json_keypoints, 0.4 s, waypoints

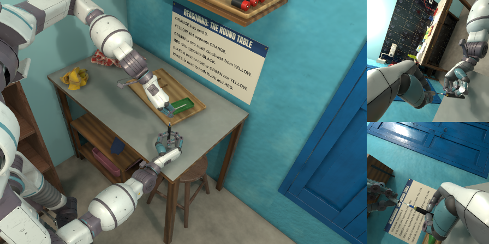R 570 193 105, 13 96 25, 99 -14 2, 0, tips 24 43 134, 27 68 136, 8 56 79. L 562 191 235, 52 9 -85, -32 94 -9, 0, tips 22 -44 153, 25 -71 155, 9 -56 78. Base. Camera 368 -681 1110, 20 67 -72, 98 -20 8
{"right": {"points": [553.8, 77.6, 75.8, 560.1, 194.2, 105.0, 579.9, 191.3, 105.5], "thumb": [24.5, 42.6, 134.0], "index": [27.2, 68.4, 136.2], "middle": [8.4, 55.9, 78.8]}, "left": {"points": [499.8, 179.6, 337.4, 558.9, 200.0, 234.6, 565.2, 181.1, 236.4], "thumb": [21.6, -43.7, 153.1], "index": [24.6, -70.8, 154.9], "middle": [8.9, -55.8, 78.2]}, "base": [0.0, 0.0, 0.000]}

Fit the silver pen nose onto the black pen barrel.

{"right": {"points": [554.0, 77.4, 75.8, 560.2, 194.1, 105.1, 580.1, 191.2, 105.5], "thumb": [26.0, 53.4, 129.9], "index": [29.4, 57.4, 129.2], "middle": [8.4, 56.0, 78.7]}, "left": {"points": [504.4, 178.8, 329.3, 562.7, 197.8, 225.7, 569.0, 178.9, 227.7], "thumb": [23.1, -52.9, 150.7], "index": [26.0, -61.5, 151.7], "middle": [8.9, -55.8, 78.1]}, "base": [0.0, 0.1, 0.000]}
